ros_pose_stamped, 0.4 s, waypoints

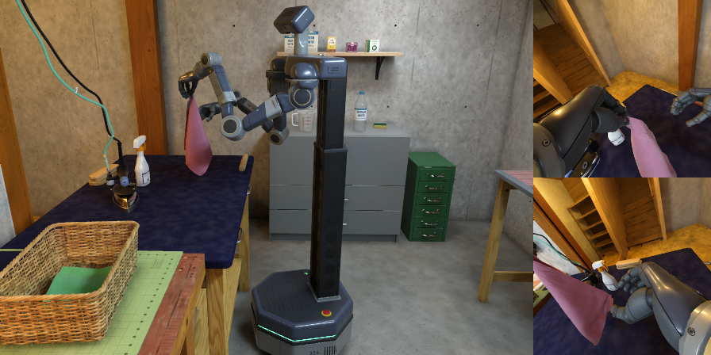R 453 -289 1128, 34 81 -49, 93 -36 5, 37, tips 15 20 125, 21 73 126, 4 73 125, -13 74 122, -28 76 109. L 510 -136 1272, 5 -41 -91, -81 51 -27, 0, tips 14 -42 125, 21 -53 126, 4 -50 126, -13 -47 122, -28 -49 110. Base. Camera 516 1797 1511, -17 -93 -32, -98 18 0
right_pose: {position: {x: 0.4528, y: -0.2889, z: 1.1285}, orientation: {x: -0.703, y: -0.498, z: -0.430, w: 0.269}}
right_gripper: {position: 0.0374}
right_thumb: {thumb_x: 0.0152, thumb_y: 0.0204, thumb_z: 0.1246}
right_index: {index_x: 0.0206, index_y: 0.0728, index_z: 0.1255}
right_middle: {middle_x: 0.0039, middle_y: 0.0728, middle_z: 0.1251}
right_ring: {ring_x: -0.0127, ring_y: 0.0736, ring_z: 0.1217}
right_little: {little_x: -0.0277, little_y: 0.0760, little_z: 0.1089}
left_pose: {position: {x: 0.5100, y: -0.1357, z: 1.2717}, orientation: {x: 0.453, y: -0.867, z: 0.196, w: 0.073}}
left_gripper: {position: 0.0000}
left_thumb: {thumb_x: 0.0145, thumb_y: -0.0420, thumb_z: 0.1254}
left_index: {index_x: 0.0214, index_y: -0.0529, index_z: 0.1264}
left_middle: {middle_x: 0.0035, middle_y: -0.0503, middle_z: 0.1257}
left_ring: {ring_x: -0.0125, ring_y: -0.0468, ring_z: 0.1217}
left_little: {little_x: -0.0278, little_y: -0.0493, little_z: 0.1095}
base: {forward: 0.0000, left: 0.0000, turn_left: 0.000}

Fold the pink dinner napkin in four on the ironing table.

right_pose: {position: {x: 0.4464, y: -0.2853, z: 1.0943}, orientation: {x: -0.675, y: -0.504, z: -0.441, w: 0.309}}
right_gripper: {position: 0.0355}
right_thumb: {thumb_x: 0.0152, thumb_y: 0.0220, thumb_z: 0.1245}
right_index: {index_x: 0.0206, index_y: 0.0736, index_z: 0.1256}
right_middle: {middle_x: 0.0044, middle_y: 0.0719, middle_z: 0.1251}
right_ring: {ring_x: -0.0127, ring_y: 0.0726, ring_z: 0.1217}
right_little: {little_x: -0.0277, little_y: 0.0746, little_z: 0.1089}
left_pose: {position: {x: 0.5099, y: -0.1365, z: 1.2773}, orientation: {x: 0.338, y: -0.931, z: 0.138, w: 0.010}}
left_thumb: {thumb_x: 0.0166, thumb_y: -0.0600, thumb_z: 0.1189}
left_index: {index_x: 0.0199, index_y: -0.0400, index_z: 0.1222}
left_middle: {middle_x: 0.0041, middle_y: -0.0460, middle_z: 0.1236}
left_ring: {ring_x: -0.0125, ring_y: -0.0470, ring_z: 0.1217}
left_little: {little_x: -0.0279, little_y: -0.0496, little_z: 0.1091}
base: {forward: 0.0001, left: 0.0003, turn_left: 0.000}
